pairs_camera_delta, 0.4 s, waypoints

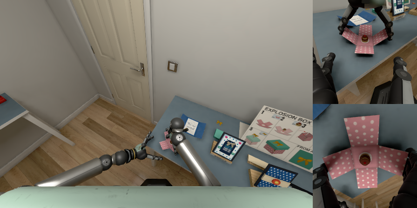R 114 261 780, 0 64 77, 38 71 -59, 126, tips 0 -87 137, 23 88 137, 0 88 137, -23 88 137. L -3 290 732, 84 -4 54, 39 74 -55, 126, tips 0 76 145, 23 -103 129, 0 -74 147, -23 -102 129. Base. Head 0 50. Camera 797, 0 -64 -77

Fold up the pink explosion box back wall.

R: position x=+1 y=-4 z=-5 rotation rx=+0.1 ry=-0.2 rz=-0.1 thumb thumb_x=+0 thumb_y=+7 thumb_z=+4 index index_x=+0 index_y=-6 index_z=+3 middle middle_x=+0 middle_y=-6 middle_z=+3 ring ring_x=+0 ring_y=-6 ring_z=+3 | L: position x=-1 y=+0 z=-1 thumb thumb_x=+0 thumb_y=+0 thumb_z=+0 index index_x=+0 index_y=+0 index_z=+0 middle middle_x=+0 middle_y=+0 middle_z=-1 ring ring_x=+0 ring_y=+0 ring_z=+0 | base forward=+0 left=+0 turn_left=+0.0 | head pan=+0.7 tilt=+0.0
